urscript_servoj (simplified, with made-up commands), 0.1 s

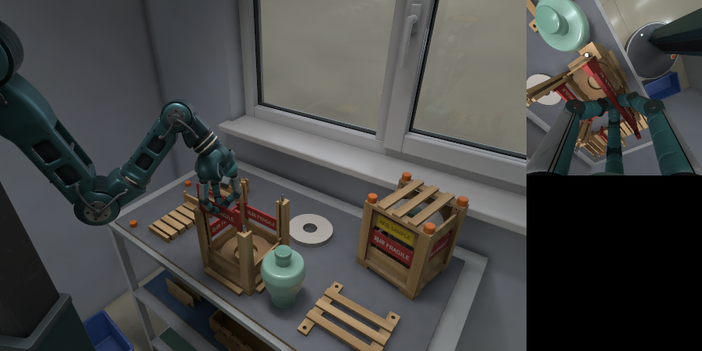R joints 61 10 127 -20 -101 -160, 220 -330 262, -2 1 -100, 2 100 0, 1, tips 0 -6 149, 11 7 152, -6 3 149. Torso joints 823. Base. Camera -435 -560 775, 83 15 -53, 16 -99 -4
servoj([1.0561, 0.1730, 2.2096, -0.3557, -1.7577, -2.7952])
rq_move(253)
set_thumb([0.000, -0.006, 0.149])
set_index([0.011, 0.007, 0.152])
set_middle([-0.006, 0.003, 0.149])
set_torso([0.823])
set_base([0.000, 0.000, 0.0000])

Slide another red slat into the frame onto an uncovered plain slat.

servoj([1.0756, 0.1424, 2.1684, -0.3197, -1.6931, -2.7729])
rq_move(223)
set_thumb([0.000, 0.011, 0.138])
set_index([-0.019, -0.011, 0.127])
set_middle([0.018, -0.011, 0.128])
